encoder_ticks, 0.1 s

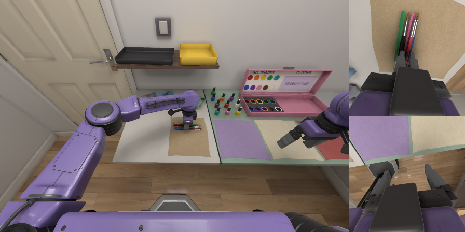R joints 110 106 89 122 -32 -138 70, 334 -470 175, 0 0 -100, 0 -100 0, 94. L joints 93 0 76 67 -53 -93 1, 522 -70 29, 0 -1 -100, -100 4 0, 15. Torso joints 658. Base. Head 0 50. Camera 127 0 590, 64 0 -77, 0 -100 0
3295,3254,3064,3436,1684,472,2840,94,3108,2048,2910,2807,1444,987,2058,15,658,0,0,2048,2047,2616

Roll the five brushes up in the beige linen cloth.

3295,3239,3056,3434,1673,488,2843,84,3120,2049,2913,2810,1457,977,2062,18,658,0,0,2048,2047,2616
